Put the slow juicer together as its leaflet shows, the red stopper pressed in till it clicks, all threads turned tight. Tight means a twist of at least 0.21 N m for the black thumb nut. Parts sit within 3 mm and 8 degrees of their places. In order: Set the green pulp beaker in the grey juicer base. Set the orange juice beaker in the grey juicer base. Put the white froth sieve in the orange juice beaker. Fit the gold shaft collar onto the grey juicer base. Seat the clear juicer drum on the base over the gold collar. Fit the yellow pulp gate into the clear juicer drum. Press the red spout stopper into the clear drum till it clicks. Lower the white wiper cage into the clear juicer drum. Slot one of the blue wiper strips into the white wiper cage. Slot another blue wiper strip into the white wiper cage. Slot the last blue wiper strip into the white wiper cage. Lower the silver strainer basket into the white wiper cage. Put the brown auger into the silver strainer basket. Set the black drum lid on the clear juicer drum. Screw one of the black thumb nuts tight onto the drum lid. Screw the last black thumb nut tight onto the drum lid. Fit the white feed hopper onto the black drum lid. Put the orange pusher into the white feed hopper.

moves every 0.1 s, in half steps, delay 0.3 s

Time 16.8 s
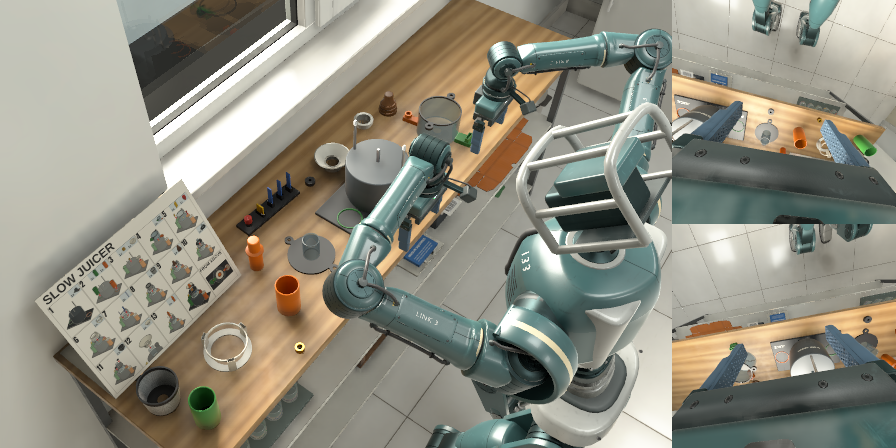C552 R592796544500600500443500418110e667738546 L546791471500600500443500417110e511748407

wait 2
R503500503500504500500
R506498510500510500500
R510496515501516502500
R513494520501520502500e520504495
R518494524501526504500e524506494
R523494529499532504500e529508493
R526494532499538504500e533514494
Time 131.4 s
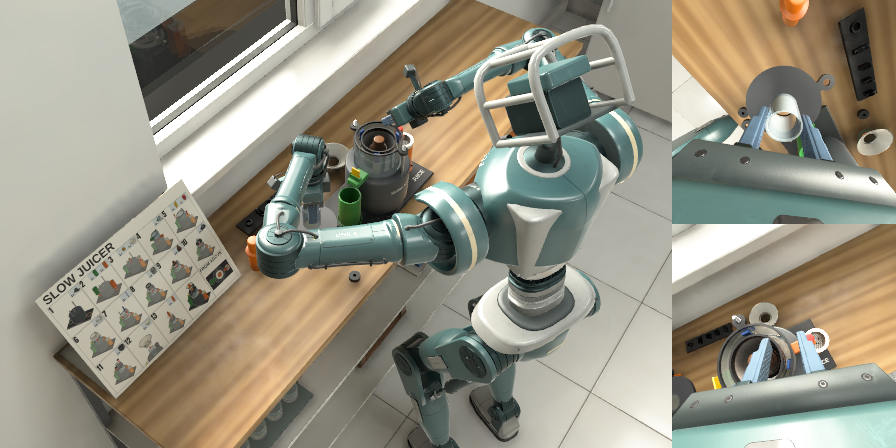C552 R542817585460577550579501562036e625773594 L490833520500600501485499599044e477774446

R576532592501502498500 L579412596e520438617
R568532583 L581428599e528448616
R553530562 L579456596e538464612
R531518538 L579478598
R514508516 L576494592502500499500
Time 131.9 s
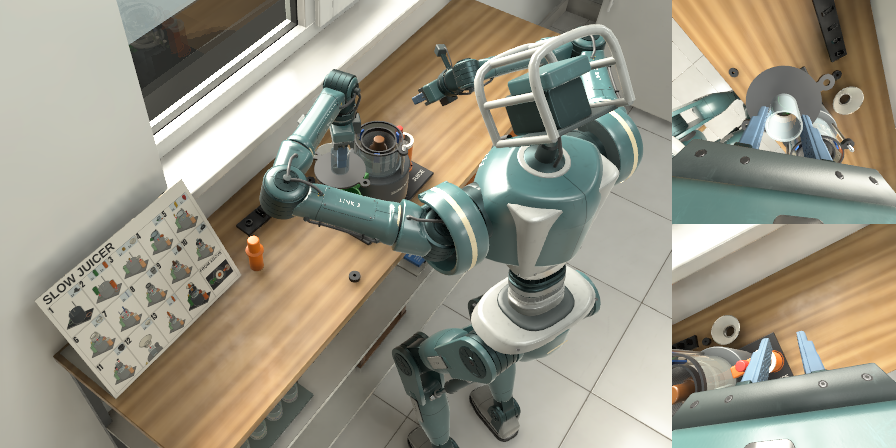C552 R563823610461577550579500561036e655774598 L508808542500600500485500599044e479761471

L568500583
L551504564
L531510540
L512510516
L503506505
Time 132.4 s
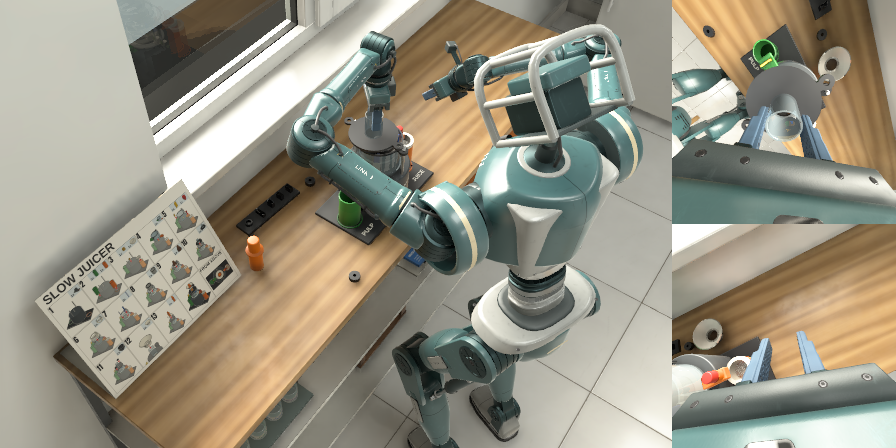C552 R569826617461577550579500561036e664776597 L528804566500600500485500599044e491755499

hold
hold
hold
hold
L500502500
L500508500499498502500
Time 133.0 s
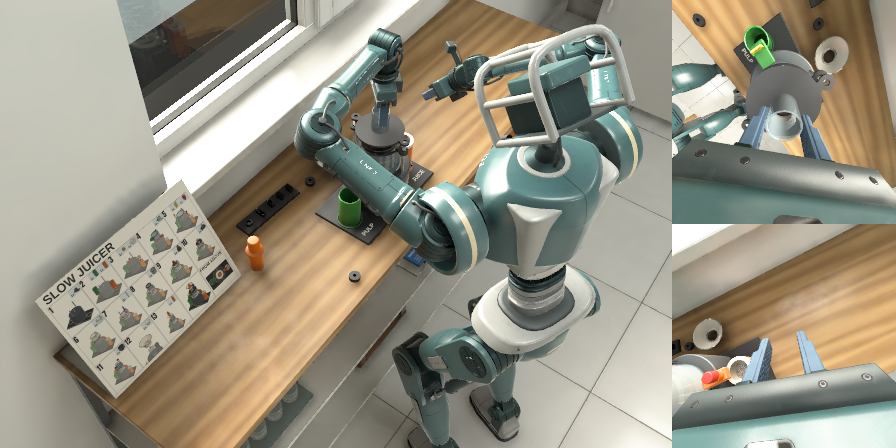C552 R569826617461577550579500561036e664776597 L530806570500600501485499599044e495755504

L500518500
L500526500
L500524500
L500518500
L500510500
L500506500
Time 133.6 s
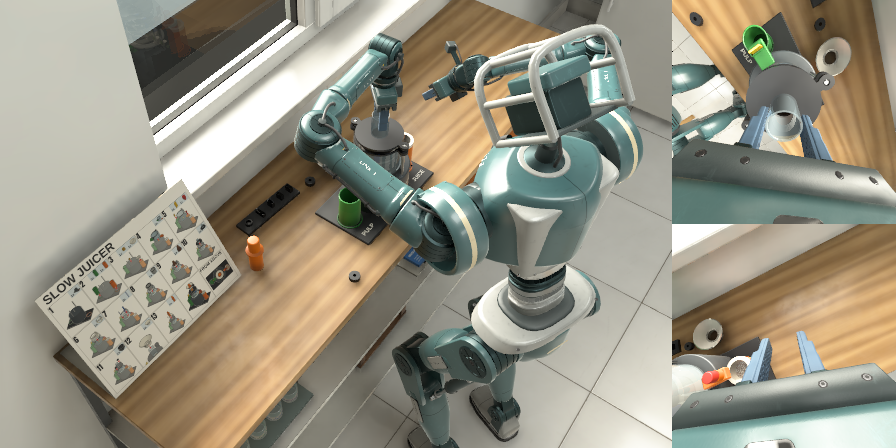C552 R569826617461577550579500561036e664776597 L530809570500600501484499599044e495757505

hold
L500500500500500500500
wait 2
L500502500500500500510
L500502500500500500508
hold
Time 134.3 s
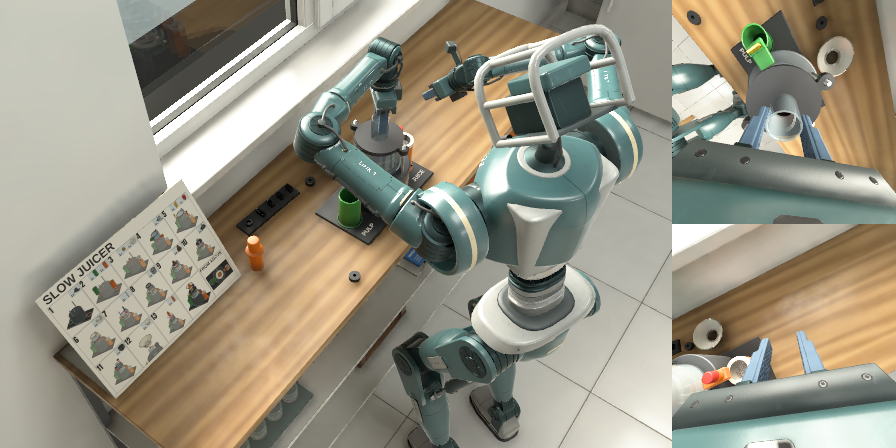C552 R569826617461577550579500561036e664776597 L530812570500600500484500599044e494758505

hold
L500492500
L500478500
L500464500
L500454500
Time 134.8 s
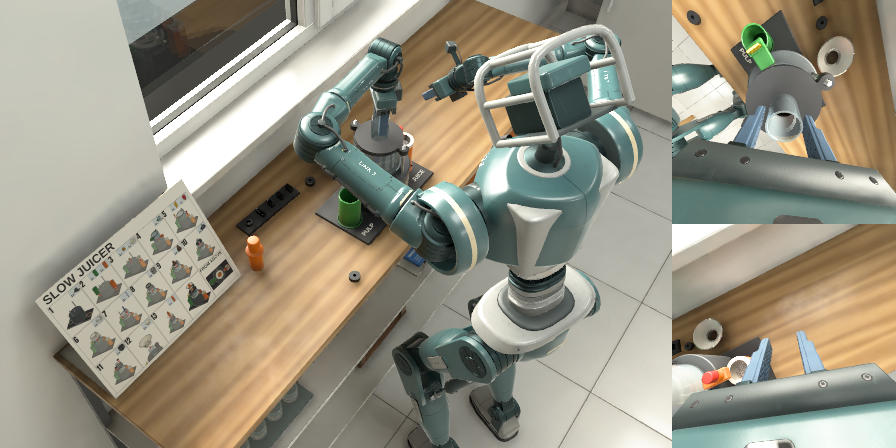C552 R569826617461577550579500561036e664776597 L530812570500600500484500599052e494758505

L495460496500498500500
L486478492500496500500
L460496481500490500500
L426502467500480500500
L402512465500472500488
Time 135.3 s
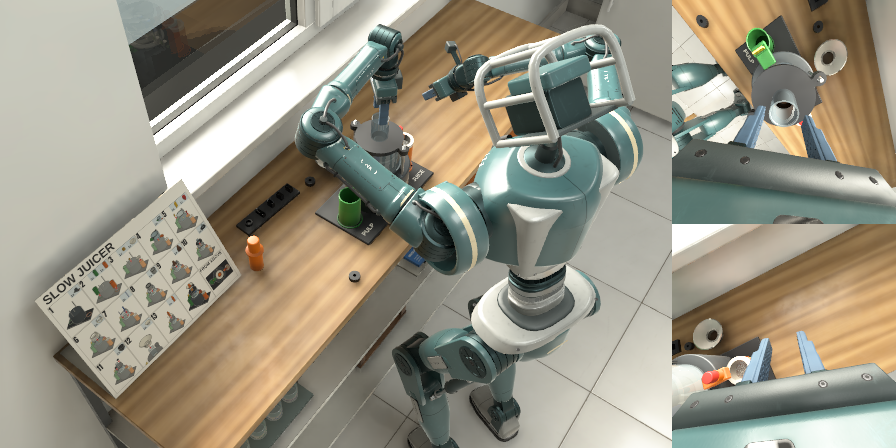C552 R569826617461577550579500561036e664776597 L530803570500600501483499599052e495754504

L394532477500470500500
L396558502500468500500
L398582530498466499500
L407594553500468500500
L418600571500470500500
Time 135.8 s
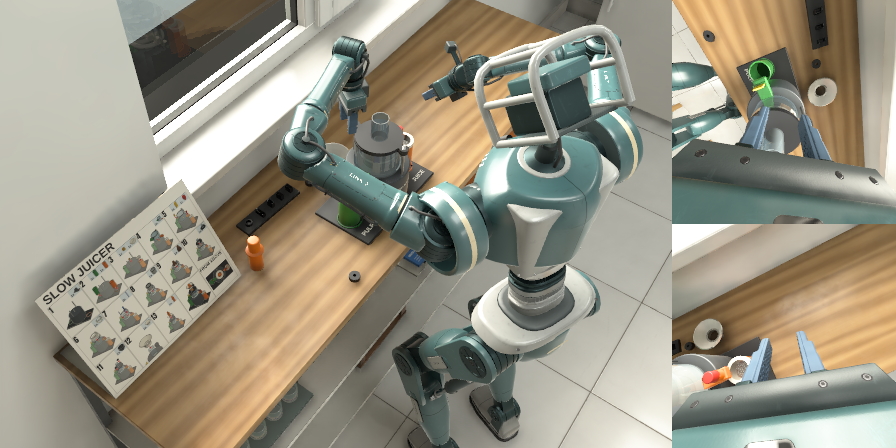C552 R569826617461577550579500561036e664776597 L508807563500600501462499593040e487757493

L439600570500476500500
L461600551501486502500
L482600528501492502500
L495600511
L501600504
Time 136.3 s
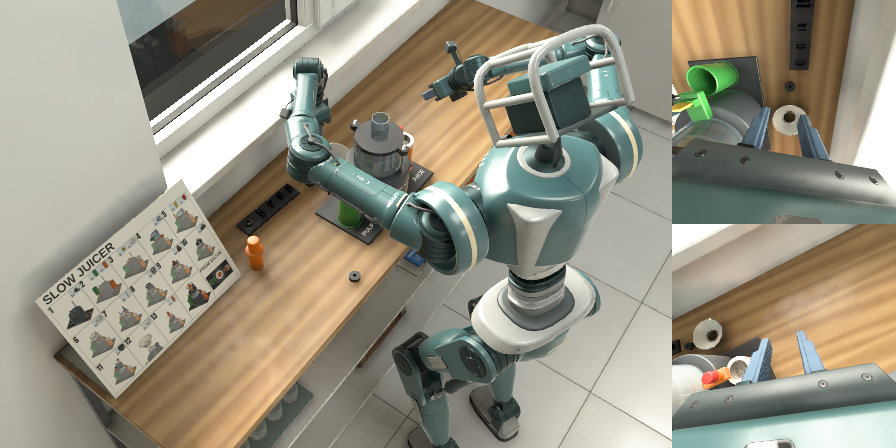C552 R569826617461577550579500561036e664776597 L487833578501600499439501580040e490770502

L501600502
L501592502
L501576502
L500552500
L500528500
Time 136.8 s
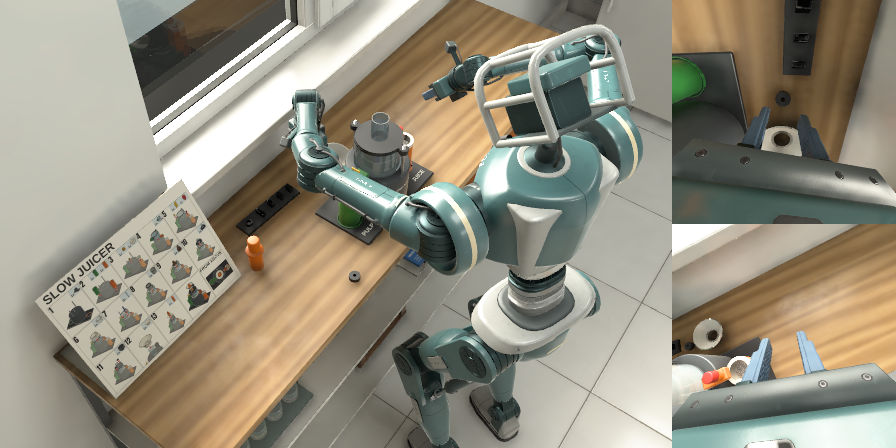C552 R569826617461577550579500561036e664776597 L485860580500600499438501578040e494784508

L500510500
hold
hold
hold
hold
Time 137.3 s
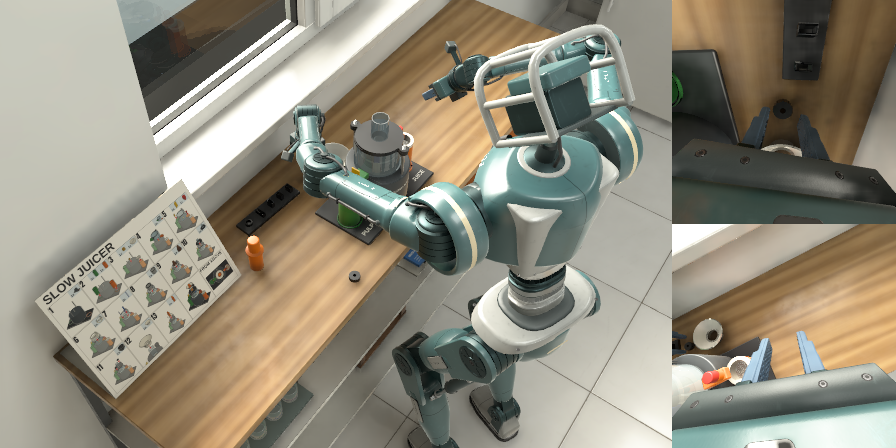C552 R569826617461577550579500561036e664776597 L485869580500600500438500578040e497791510

hold
L501506498
L501512498
L501524496501500498500
L501530498
L500528500
L499518502502500501483
hold
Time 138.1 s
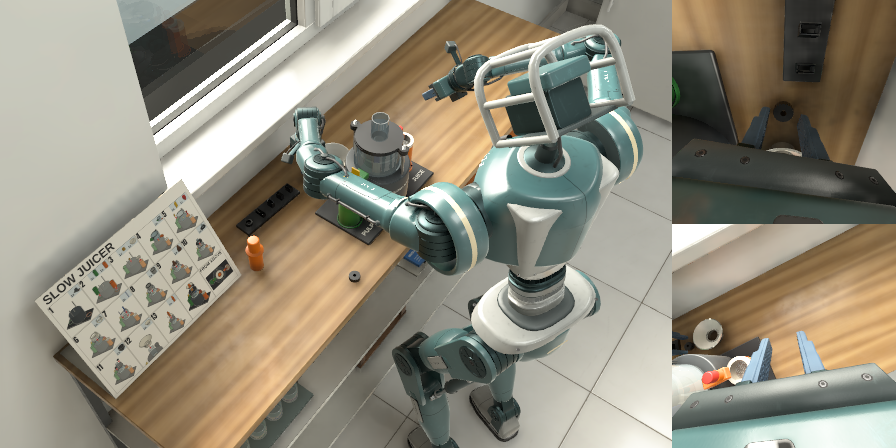C552 R569826617461577550579500561036e664776597 L485872579500600500438500578040e497792510

hold
L500500500
L500498500
L500486500500500500494
L500470500
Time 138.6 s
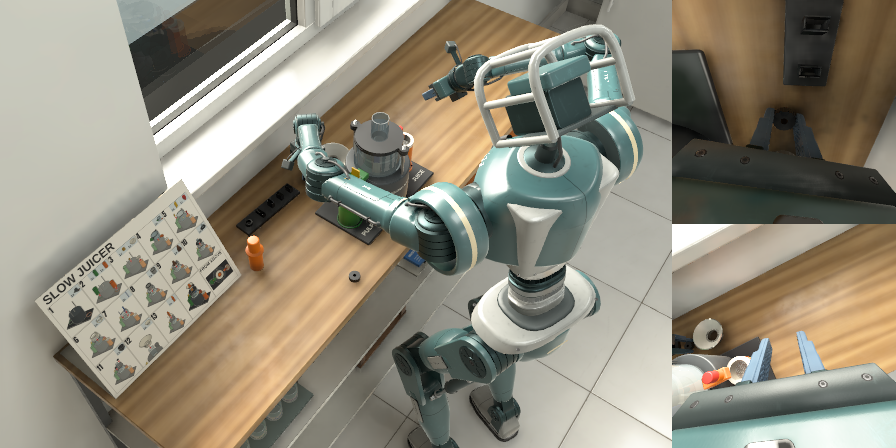C552 R569826617461577550579500561036e664776597 L485876579500600501438500578028e498795510

L500442500e483460493
Re499510502 L501418498498502499500
L499404498
L501402498
L500400500
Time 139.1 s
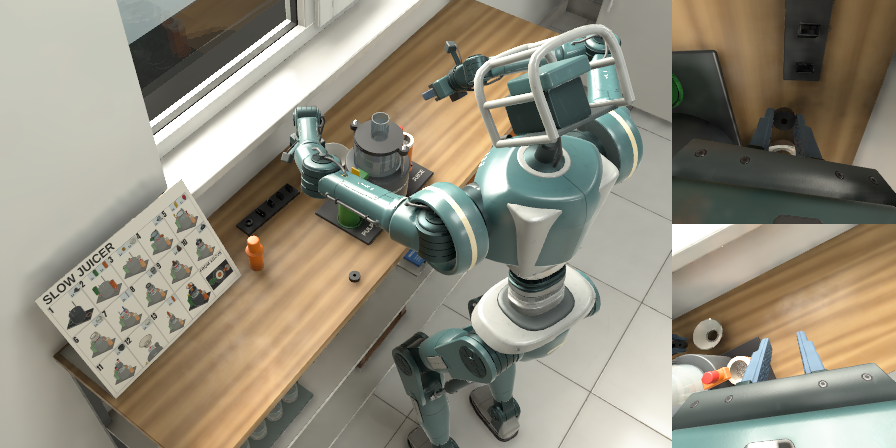C552 R569826617461577550579500561036e664776597 L485870580500600501438500578027e496791509

L502400501
L504400501500498500500
L510400501
L536400504500492500500
L564404509500486500500
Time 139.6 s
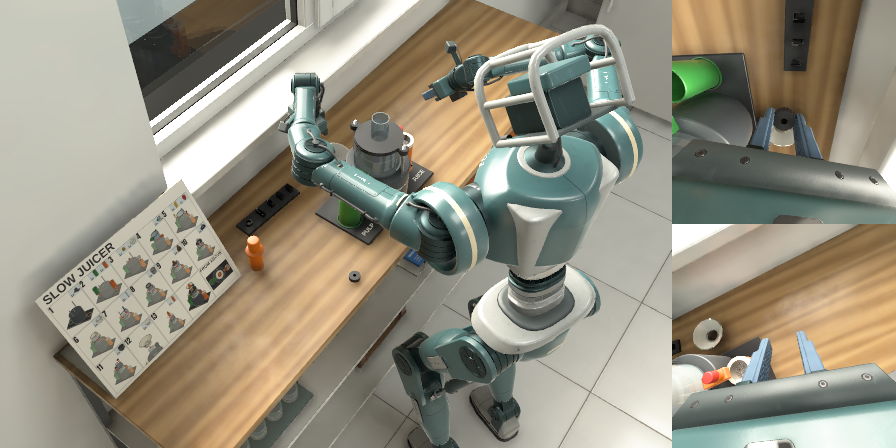C552 R569826617461577550579500561036e664778597 L485840579501600500438500579027e492776506

L594420513498478499500
L612440516498474499500
L608466515500476500500
L590488512500480500500
L556502507501486498500
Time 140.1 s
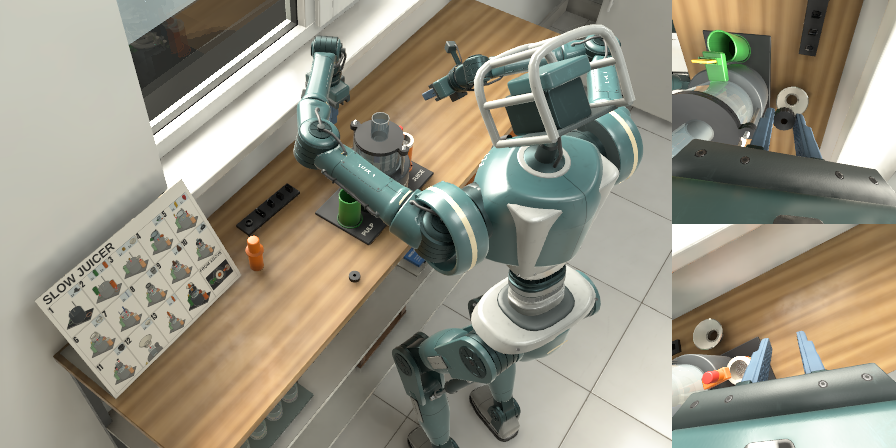C552 R569826617461577550579500561036e664778597 L501816582500600500428500570027e494764507

L526504505
L506502502501498498500
hold
hold
hold
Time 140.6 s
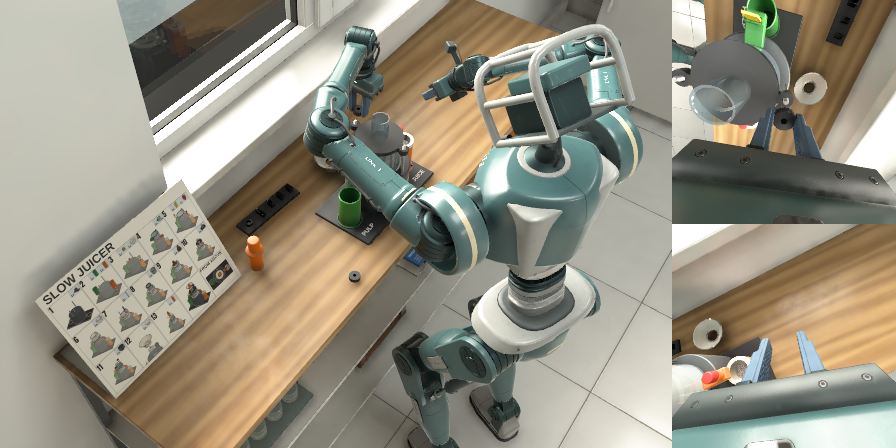C552 R569826617461577550579500561036e664778597 L518814584500600501420500560027e499760511

hold
L495500495
L492500490499500502500
L489502487
L489504487498500501500
L494510492
L499518498
L500518500
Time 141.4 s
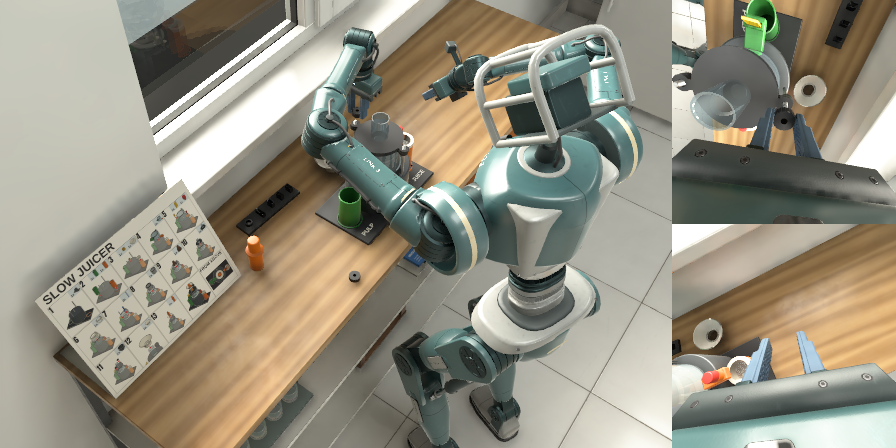C552 R569826617461577550579500561036e664778597 L516814582500600500420499560027e498760510

L500516500
L500510500
L500508500
hold
hold
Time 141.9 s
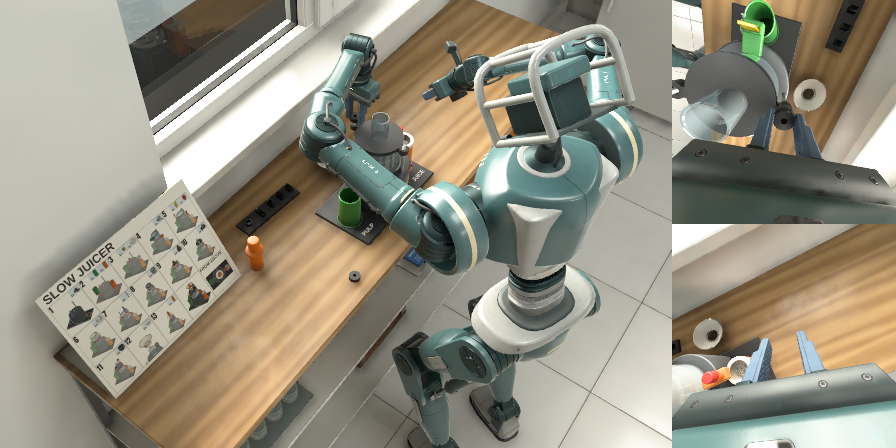C552 R569826617461577550579500561036e664778597 L515817581500600500420500560027e497762509

L498502499500528500500
L498502499500560500500
L498502499500588500500e499500498
L498502499500604500500
L498502499499612502500
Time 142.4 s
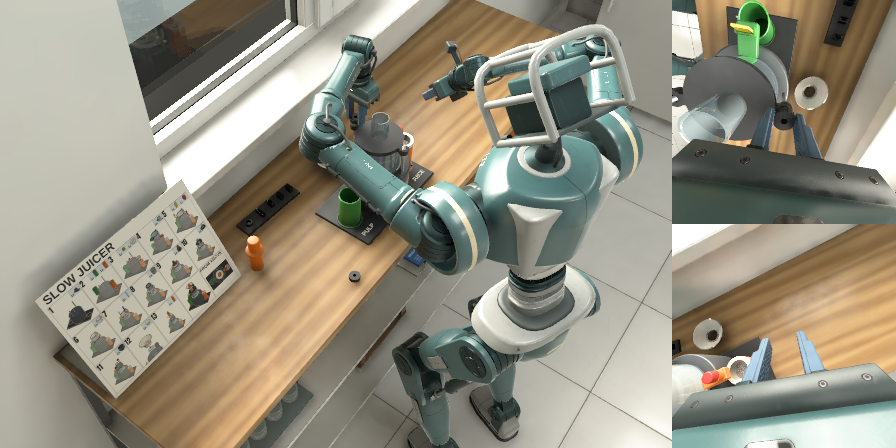C552 R569826617461577550579500561036e664778597 L516818581500600500429500570027e497762509

L498502499499614502500
L498502499500614500500
L498502499500614500500
L498502499499614502500
L498502501499614502500
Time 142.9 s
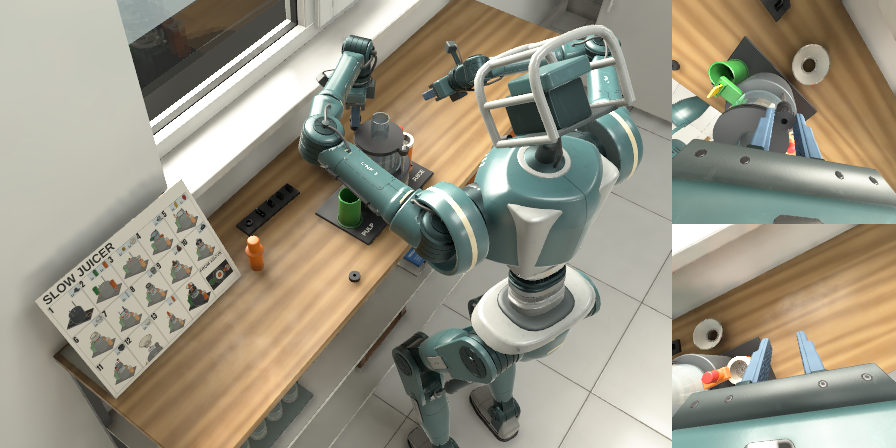C552 R569826617461577550579500561036e664778597 L516818581500600500518500598027e496764509

L498502501499614502500
L498502501500614500500
L498502501500612500500
L498502501502612501500
L499502502502614501500
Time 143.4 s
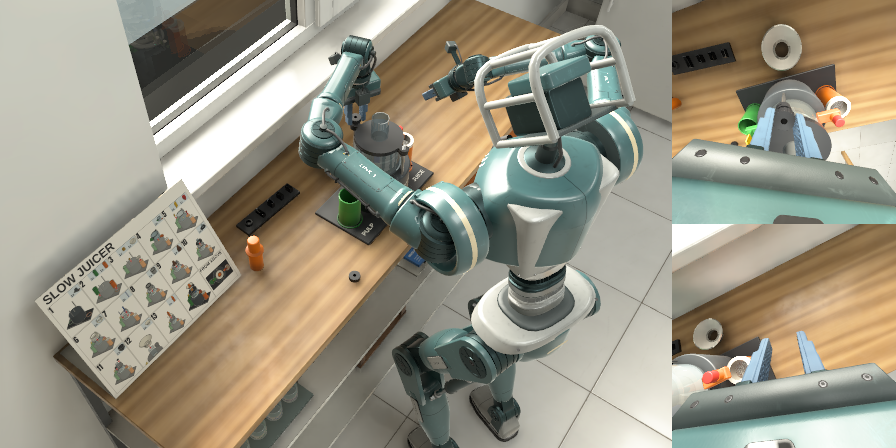C552 R569826617461577550579500561036e664778597 L515818581500600500594500533027e496766509

L499502502501614502500
L499502502501614502500
L499502502500614500500e501498498
L499502502500614500500
L499502502502614501500
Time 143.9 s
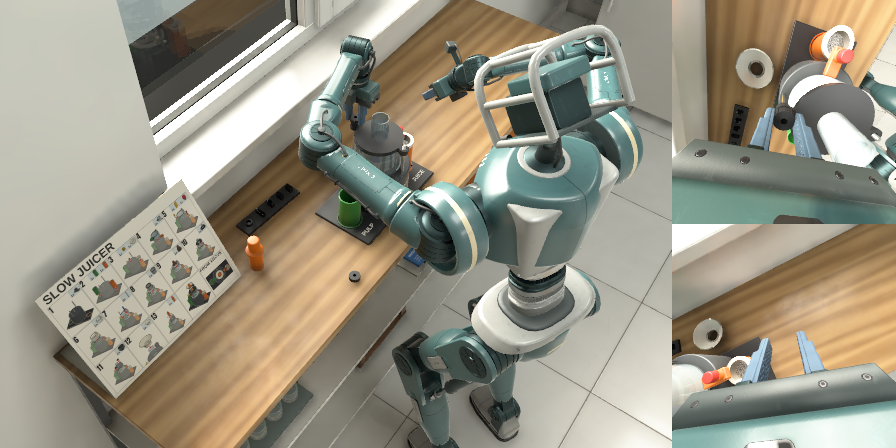C552 R569826617461577550579500561036e664778597 L515818581500600500577500436027e496768509

L499502502500614500500
L502502501500614500500
L502502501502614501500
L502502501502614501500
L500502500500614500500
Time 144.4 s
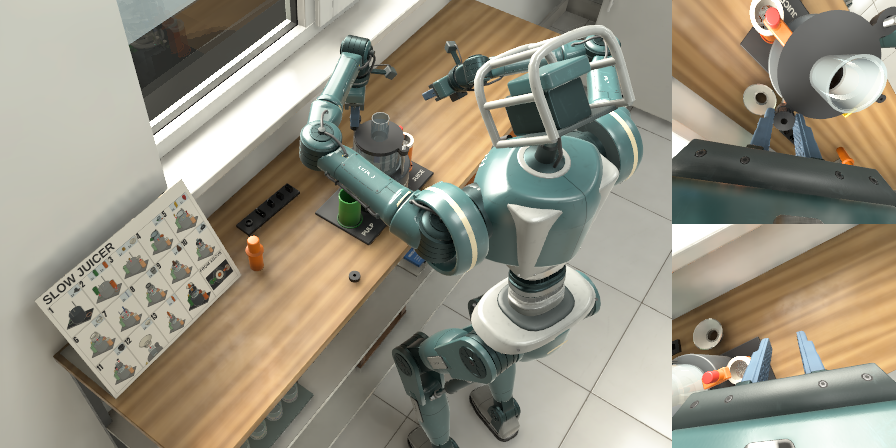C552 R569826617461577550579500561036e664778597 L515818581501600499482500402027e496768510

L500502500500612500500
L500502500500596500500
L500502500500576500500
L500502500500544500500
hold
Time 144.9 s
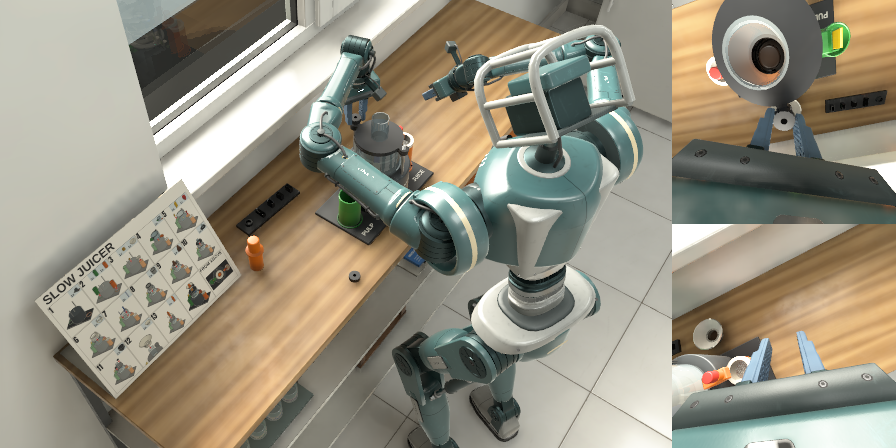C552 R569826617461577550579500561036e664778597 L515818581500600500407500464027e496770510

hold
hold
L500502500500470500510
L500502500500436500508
L500500500500406500500
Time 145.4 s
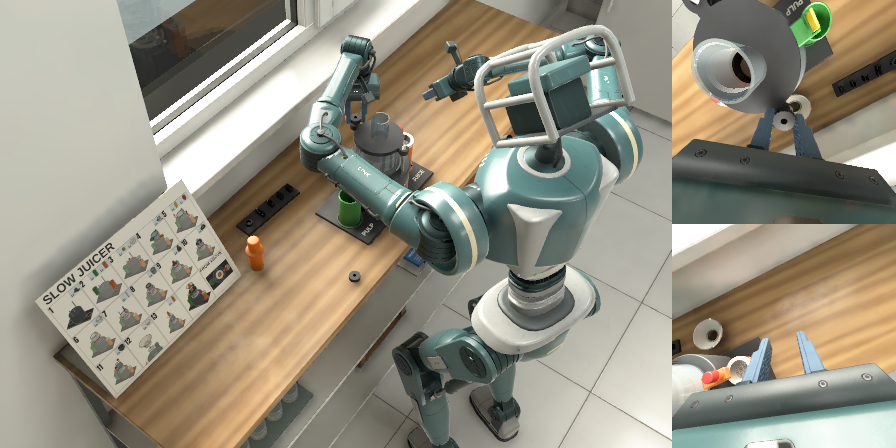C552 R569826617461577550579500561036e664778597 L515818581500600500400500490027e496770510

L500498500500390500500
L500498500500382500500e499490496
L500500500500380500500
L500500500500380500500
L500500500501380498500
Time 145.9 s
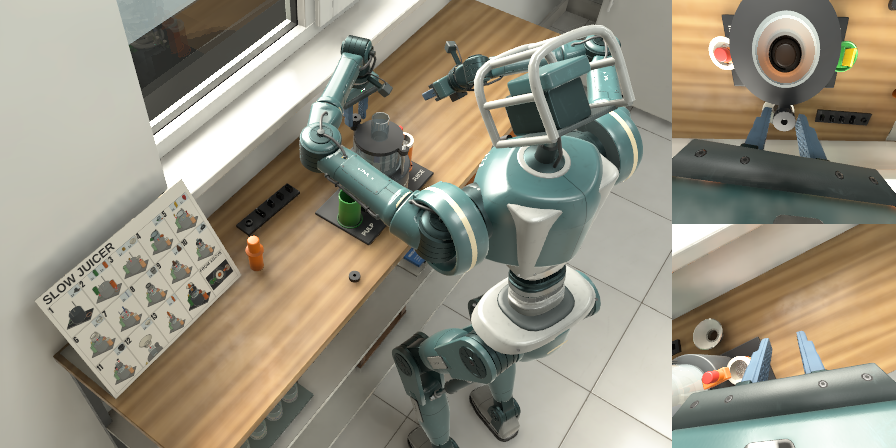C552 R569826617461577550579500561036e664778597 L515819581500600500425500434035e496770510

L500500500501380498500
L500500500500380500500
L500500500500380500500
L502500501500380500500
L500500500500380500500
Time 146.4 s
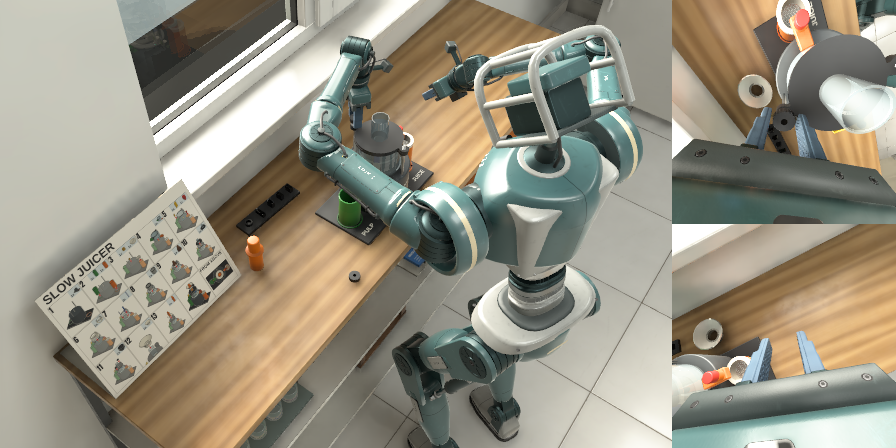C552 R569826617461577550579500561036e664778597 L515819581501600500536500407035e496768510

L500500500500380500500e502488501
L500500500500380500500
L500498500501380498500
L500500500501380498500
L500500500500380500500
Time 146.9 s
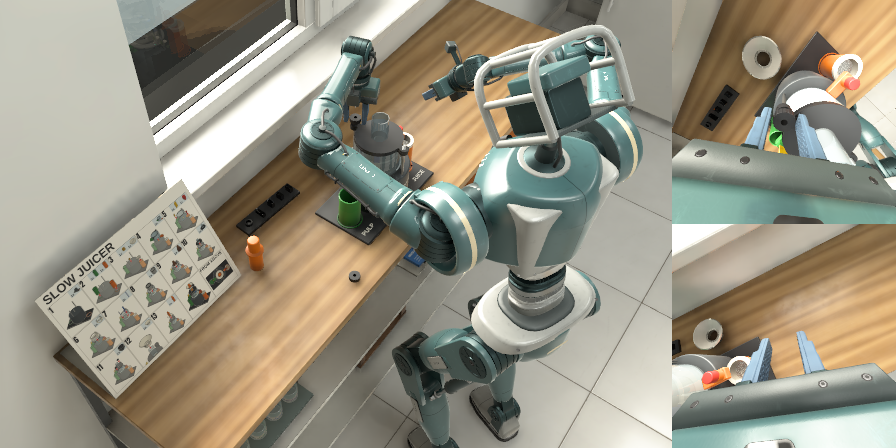C552 R569826617461577550579500561036e664778597 L515819581500600500598500479035e496767509

L500500500500380500500
L500500500501380498500
L500500500501380498500
L500500500498380499500
L500500500498380499500
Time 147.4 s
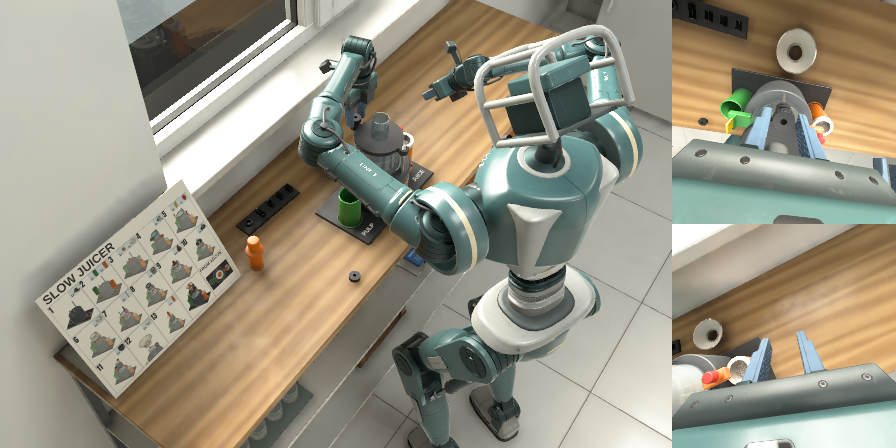C552 R569826617461577550579500561036e664778597 L515819581500600500563500578035e496765509

L500500500500384500500e502486499
L498500499500398500500
L500500500500424500488
L500500500500484500500
L500500500500546500500
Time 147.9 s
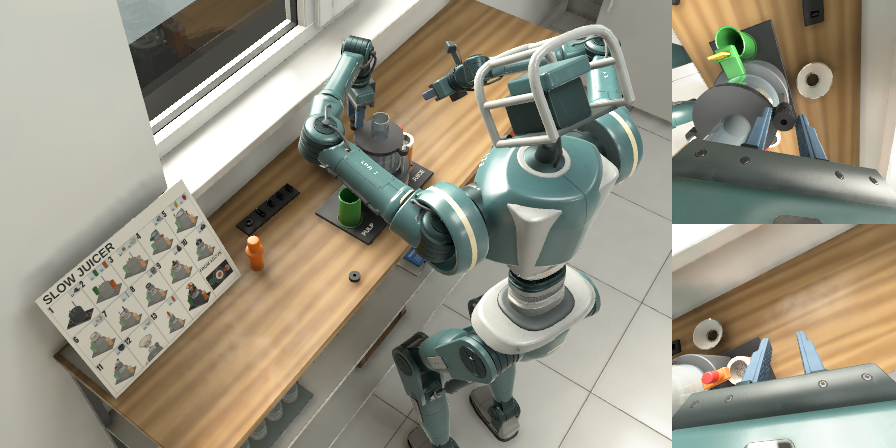C552 R569826617461577550579500561036e664778597 L515819581500600500451500587035e496763509

L500500500500590500500
L500500500500610500500
L500500500500618500495
L500500500500620500500
L500500500500622500500
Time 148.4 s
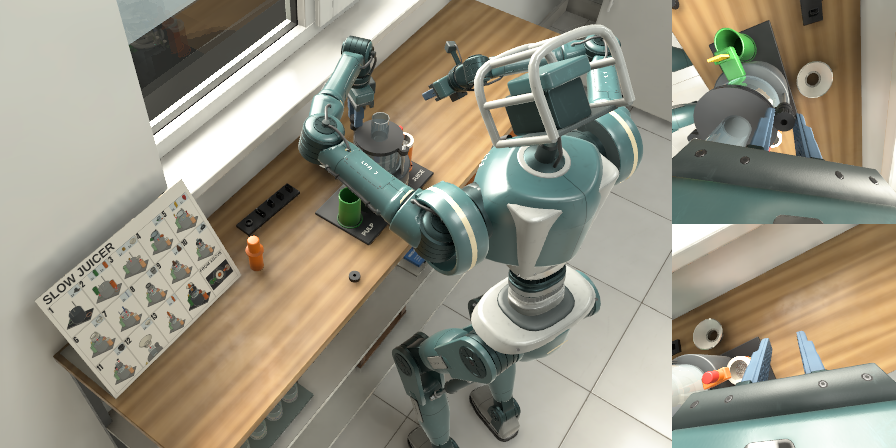C552 R569826617461577550579500561036e664778597 L515819581500600500472500596027e496763509

L500500500500622500500
L500500500500620500500
L500500500500620500500
L500500500500620500500
L500500500502620501500
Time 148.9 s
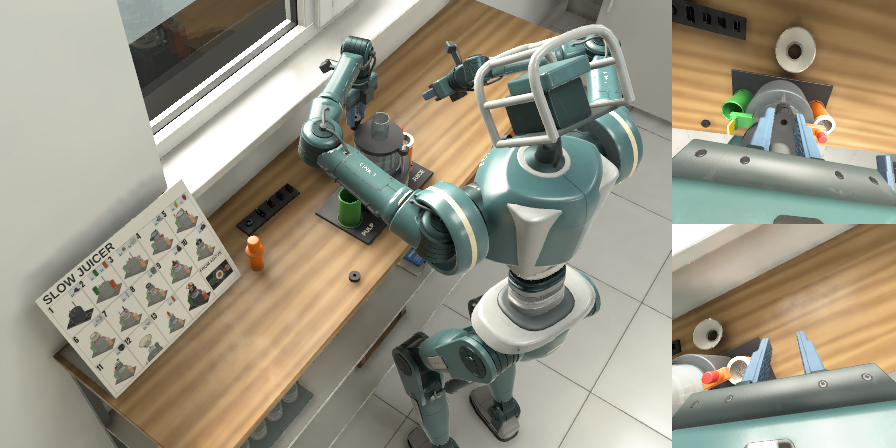C552 R569826617461577550579500561036e664778597 L515819581500600500573500568027e496766509

L500500500502620501500
L500500500499622502500e502496501
L500500500499622502500
L500500500502620501500
L500500500502620501500
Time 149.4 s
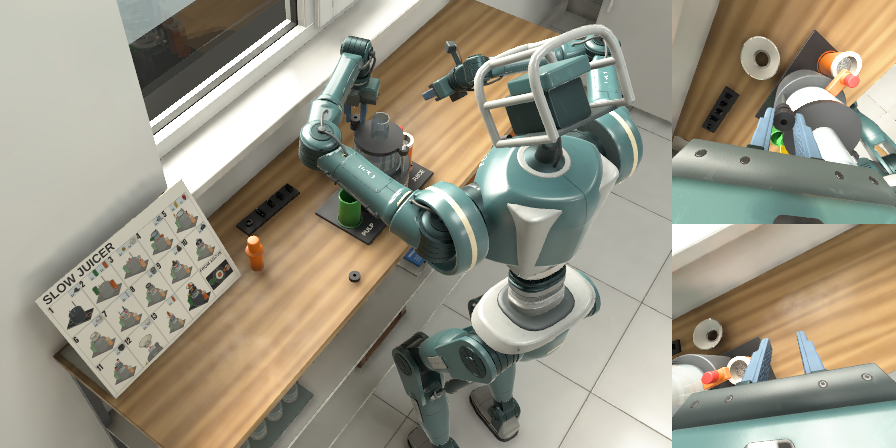C552 R569826617461577550579500561036e664778597 L515819581501600500594499465027e496768510

L500500500502620501500
L500500500501620502500
L500500500501620502500
L500500500500622500500
L500500500500622500500
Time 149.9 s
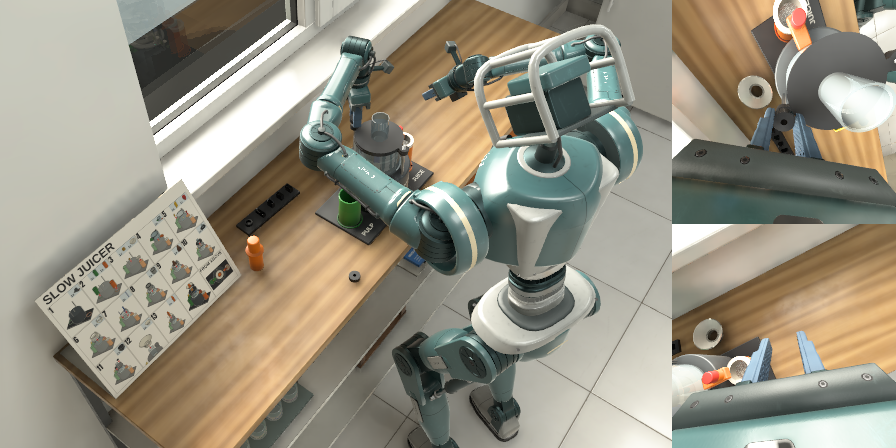C552 R569826617461577550579500561036e664778597 L515819581500600500511499401027e496768510

L500500500502620501500
L500500500500616500500
L500500500500602500500
L500500500502582501500
L500500500500546500500
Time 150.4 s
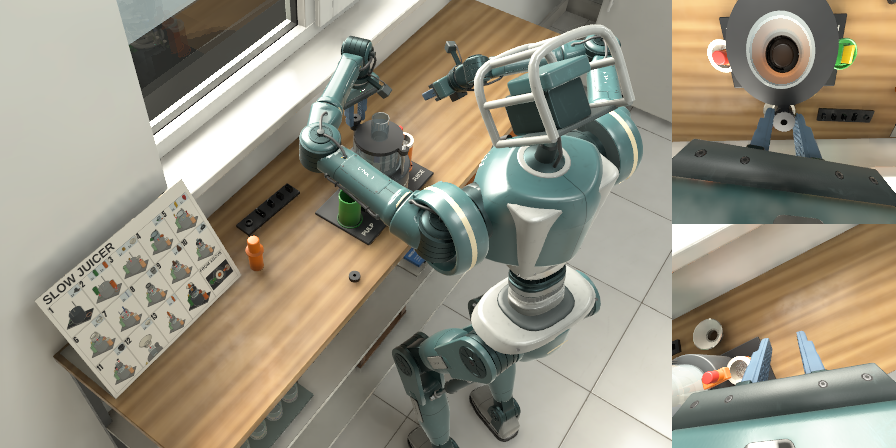C552 R569826617461577550579500561036e664778597 L515819581500600500422500437027e496770510

L500500500500516500500
hold
hold
L500500500500470500510
L500500500500436500508
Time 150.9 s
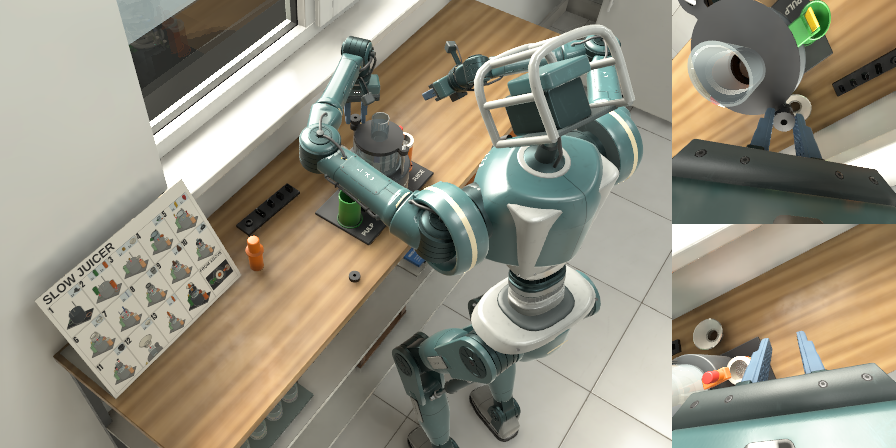C552 R569826617461577550579500561036e664778597 L515819581500600500400500492027e496770510

L500500500500406500500e501488498
L500500500500390500500
L500500500500382500500
L500500500501380498500
L500500500501380498500
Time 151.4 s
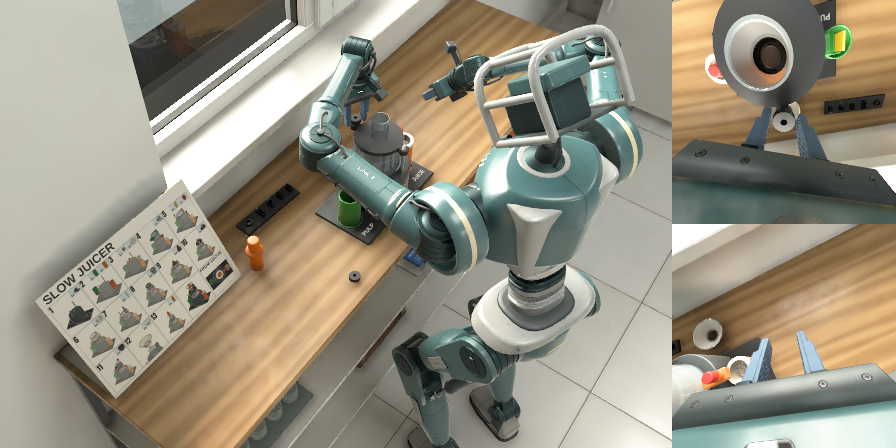C552 R569826617461577550579500561036e664778597 L515819581500600500417500444035e496769510

L500500500500380500500
L500500500500380500500
L500500500500380500500
L500500500500380500500
L500500500500380500500
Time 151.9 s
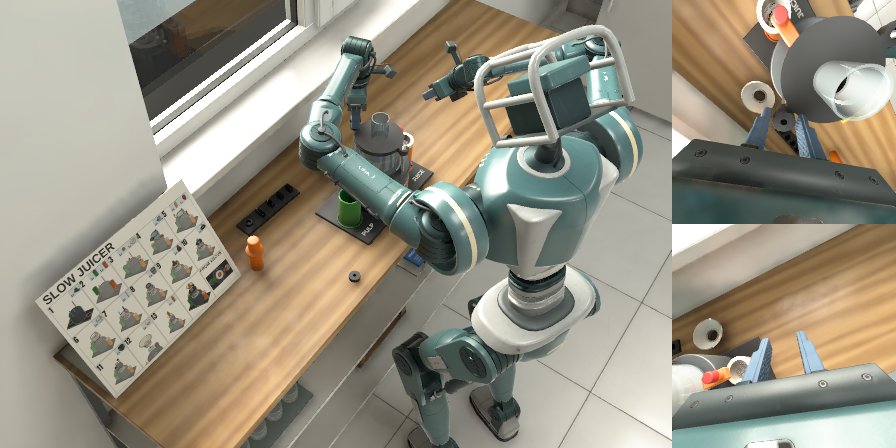C552 R569826617461577550579500561036e664778597 L515819581500600500513500401035e496768510

L500500500501380498500
L500500500501378498500
L500500500500380500500
L500500500500380500500
L500498500500380500500
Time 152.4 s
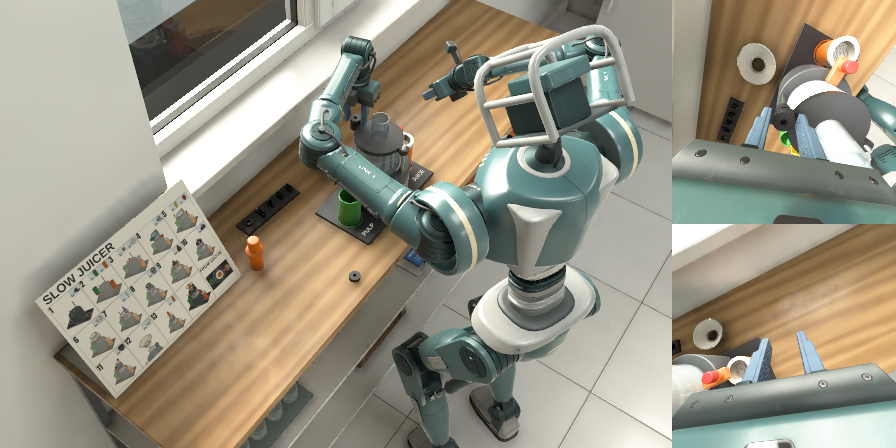C552 R569826617461577550579500561036e664778597 L515819581500600500594500467035e496768510

L500498500500380500500e502490501
L500500500500380500500
L500502500501380498500
L500500500501380498500
L500500500500380500500
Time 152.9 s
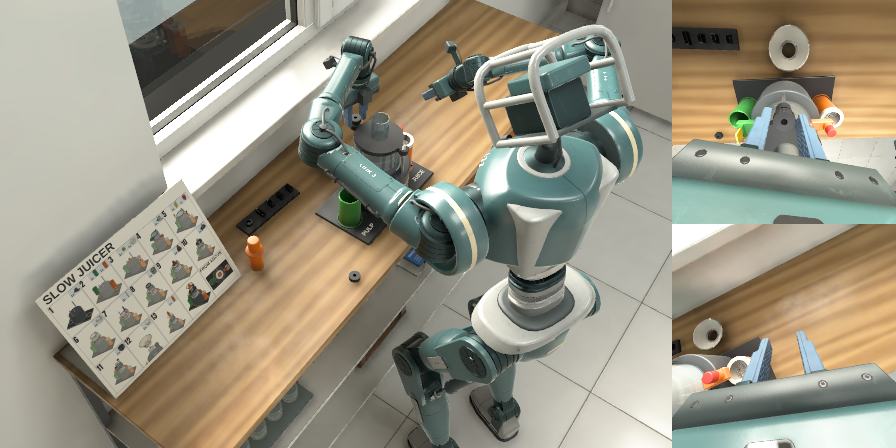C552 R569826617461577550579500561036e664778597 L515819581500600500572500570035e496766509

L500500500500380500500e504484501
L500500500500382500500
L500500500501398498500
L500500500501424498488
L498500499500484500500
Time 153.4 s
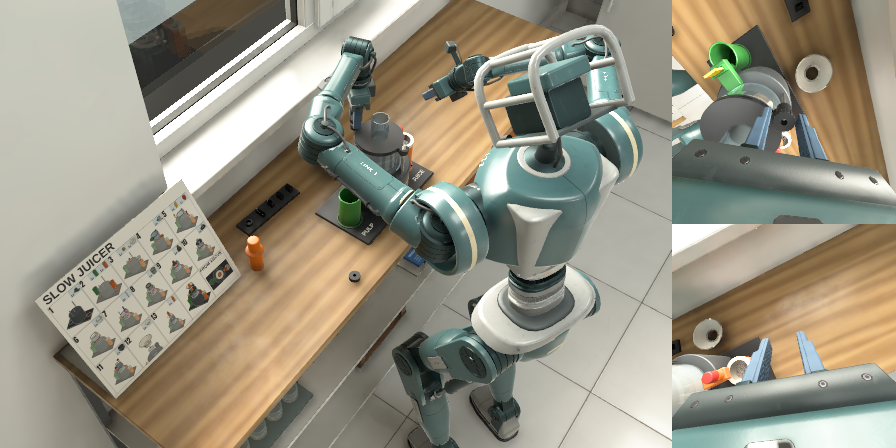C552 R569826617461577550579500561036e664778597 L515819581500600501470499595035e496764509

L500500500500546500500
L500500500500590500500
L500500500499610502500
L500500500499618502495
L500500500500620500500
